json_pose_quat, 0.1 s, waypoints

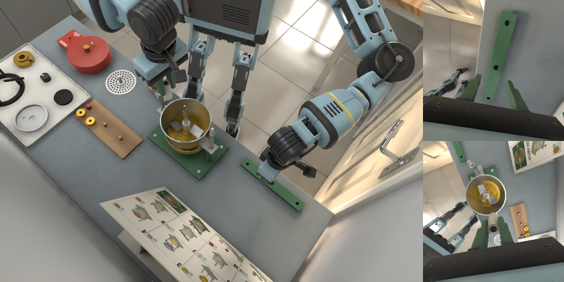R 458 -8 292, 0 0 -100, 90 -44 0, 21. L 493 309 53, -1 1 -100, 92 -39 -1, 53. Base. Camera 832 217 884, -42 -11 -90, -32 95 3
{"right": {"position": [0.458, -0.008, 0.292], "rotation": [0.001, 0.849, 0.528, 0.000], "gripper": 0.021}, "left": {"position": [0.493, 0.309, 0.053], "rotation": [0.004, -0.833, -0.554, 0.002], "gripper": 0.053}, "base": [0.000, 0.000, 0.000]}

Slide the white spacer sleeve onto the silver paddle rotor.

{"right": {"position": [0.454, 0.015, 0.299], "rotation": [0.003, 0.849, 0.529, 0.002], "gripper": 0.000}, "left": {"position": [0.493, 0.309, 0.052], "rotation": [0.005, -0.835, -0.550, 0.000]}}
